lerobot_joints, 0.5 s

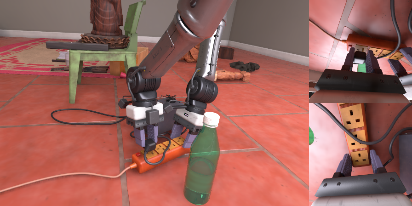R joints -15 -4 -57 31 -73 -18 78, 6 -4 45, 24 24 -94, 71 -71 0, 50. L joints -13 -4 -34 53 -17 -58 -1, 110 76 80, -13 19 -97, -72 -69 -3, 31. Torso joints 10. Base. Camera 27 552 403, 13 -91 -39, -98 -16 6
{"right_j1.pos": -14.6, "right_j2.pos": -4.1, "right_j3.pos": -56.9, "right_j4.pos": 30.6, "right_j5.pos": -73.2, "right_j6.pos": -18.2, "right_j7.pos": 77.6, "right_grip.pos": 53, "left_j1.pos": -12.7, "left_j2.pos": -3.6, "left_j3.pos": -34.3, "left_j4.pos": 53.1, "left_j5.pos": -17.1, "left_j6.pos": -58.4, "left_j7.pos": -0.8, "left_grip.pos": 33, "t1.pos": 10.3, "forward.pos": 0.0, "left.pos": 0.0, "turn_left.pos": 0.0}

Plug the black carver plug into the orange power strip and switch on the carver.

{"right_j1.pos": -14.7, "right_j2.pos": -3.9, "right_j3.pos": -57.1, "right_j4.pos": 30.9, "right_j5.pos": -73.6, "right_j6.pos": -18.2, "right_j7.pos": 77.9, "right_grip.pos": 42, "left_j1.pos": -12.2, "left_j2.pos": -3.8, "left_j3.pos": -34.2, "left_j4.pos": 51.6, "left_j5.pos": -17.0, "left_j6.pos": -57.3, "left_j7.pos": -0.5, "left_grip.pos": 0, "t1.pos": 9.9, "forward.pos": 0.0, "left.pos": 0.0, "turn_left.pos": 0.0}
